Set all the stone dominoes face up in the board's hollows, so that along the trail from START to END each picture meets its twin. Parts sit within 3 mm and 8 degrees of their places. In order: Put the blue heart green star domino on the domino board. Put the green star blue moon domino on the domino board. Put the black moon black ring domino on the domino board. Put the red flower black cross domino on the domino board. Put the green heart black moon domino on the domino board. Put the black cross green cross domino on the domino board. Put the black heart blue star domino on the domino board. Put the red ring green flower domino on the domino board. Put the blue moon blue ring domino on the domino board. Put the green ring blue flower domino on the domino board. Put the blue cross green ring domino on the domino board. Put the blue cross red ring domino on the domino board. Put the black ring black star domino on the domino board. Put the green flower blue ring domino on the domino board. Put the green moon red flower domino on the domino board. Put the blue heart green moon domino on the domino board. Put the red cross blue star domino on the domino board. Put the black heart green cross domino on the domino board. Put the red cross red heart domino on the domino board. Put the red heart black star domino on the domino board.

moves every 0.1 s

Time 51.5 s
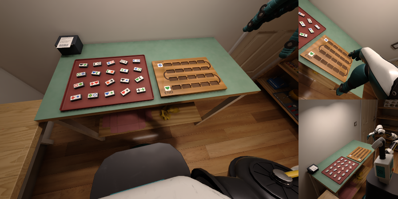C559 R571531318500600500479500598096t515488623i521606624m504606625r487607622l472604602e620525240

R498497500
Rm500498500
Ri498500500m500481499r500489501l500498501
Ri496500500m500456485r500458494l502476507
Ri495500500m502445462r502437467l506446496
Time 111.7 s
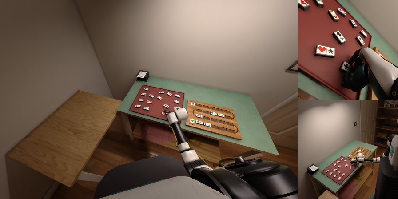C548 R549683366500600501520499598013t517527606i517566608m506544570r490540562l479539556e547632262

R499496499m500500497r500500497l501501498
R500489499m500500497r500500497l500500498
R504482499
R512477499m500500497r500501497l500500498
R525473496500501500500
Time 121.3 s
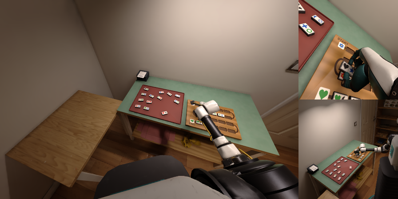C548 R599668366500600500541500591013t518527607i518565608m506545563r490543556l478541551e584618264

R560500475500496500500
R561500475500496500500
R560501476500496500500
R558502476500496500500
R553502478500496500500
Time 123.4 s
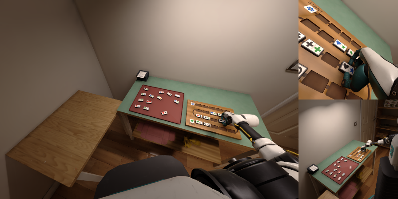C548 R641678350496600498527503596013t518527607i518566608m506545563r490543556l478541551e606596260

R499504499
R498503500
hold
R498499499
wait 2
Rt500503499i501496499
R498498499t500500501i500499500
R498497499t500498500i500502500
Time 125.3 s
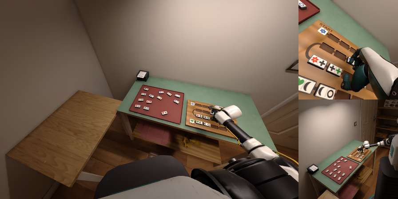C548 R616669360498600499539501592020t517522607i517572607m506543573r490540565l479539559e601603258

R438504525500509499500
R442507523500508499500r500500501
R448508520500508499500
R460507515500506499500
R474504509500504499500
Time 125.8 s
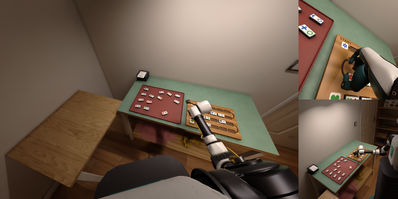C548 R590673370499600500552500586020t517522607i517572607m506543574r490540566l479539560e574623268

R488502504
hold
hold
hold
hold
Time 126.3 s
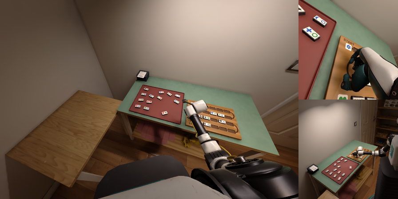C548 R587674372500600500553500585020t517522607i517572607m506543574r490540566l479539560e570624270

B501501503
B504504513
B508508528
B513512543
B517516555
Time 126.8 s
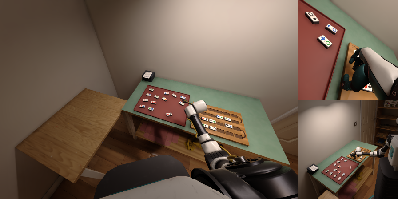C548 R586674372500600500553500585020t517522607i517572607m506543574r490540566l479539560e567624273

B519519564
B520521571
B521522575
B522522576
B521521573
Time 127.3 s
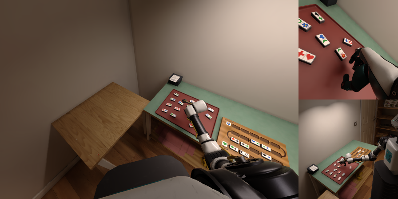C548 R586674372500600500553500585020t517522607i517572607m506543574r490540566l479539560e567624273

B519519566
B516516556
B513513544
B509509530
B505504516
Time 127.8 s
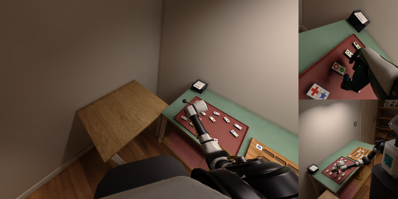C548 R587674371500600500553500585020t517522607i517572607m506543574r490540566l479539560e571624269

hold
hold
hold
hold
hold
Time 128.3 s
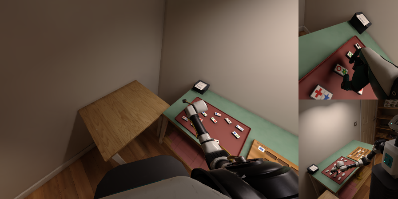C548 R587674372500600500553500585020t517522607i517572607m506543574r490540566l479539560e570624270

R497503501
R496509501
R496514501
R496516500t500501499
R498514500t500503499i500497500m500500499r500500499l500500499
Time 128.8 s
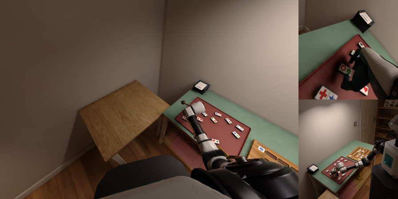C548 R585680372500600500553500585020t517523607i517572607m506543574r490540566l479539560e567625271

R499511499t500505499i500496500m500501500r499500500l501500500
R499507499i500495500r500500501
R499504499i500495500m500500501r500500501
Rt500500501i500500501
Rt500499500i500499499r500500499
